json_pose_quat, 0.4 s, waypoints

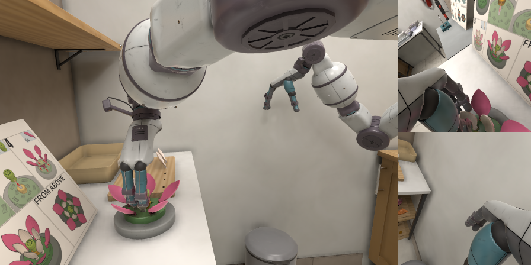R 684 -113 1021, 0 0 -100, 100 0 0, 119, tips 21 -14 152, 30 130 154, 6 130 155. L 595 621 894, 11 -9 -99, 80 -58 15, 12, tips 21 -42 153, 34 -75 154, 9 -74 154. Base. Camera 110 858 1151, 74 -64 -21, -66 -75 -2
{"right": {"position": [0.684, -0.113, 1.021], "rotation": [0.000, 0.707, 0.707, -0.002], "gripper": 0.119, "thumb": [0.021, -0.014, 0.152], "index": [0.030, 0.130, 0.154], "middle": [0.006, 0.130, 0.155]}, "left": {"position": [0.595, 0.621, 0.894], "rotation": [0.067, 0.889, 0.452, 0.029], "gripper": 0.012, "thumb": [0.021, -0.042, 0.153], "index": [0.034, -0.075, 0.154], "middle": [0.009, -0.074, 0.154]}, "base": [0.000, 0.000, 0.000]}

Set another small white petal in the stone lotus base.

{"right": {"position": [0.684, -0.113, 1.022], "rotation": [0.001, 0.707, 0.707, -0.003]}, "left": {"position": [0.592, 0.624, 0.925], "rotation": [0.068, 0.891, 0.448, 0.029], "gripper": 0.020, "thumb": [0.021, -0.038, 0.153], "index": [0.034, -0.078, 0.154], "middle": [0.009, -0.078, 0.154]}}
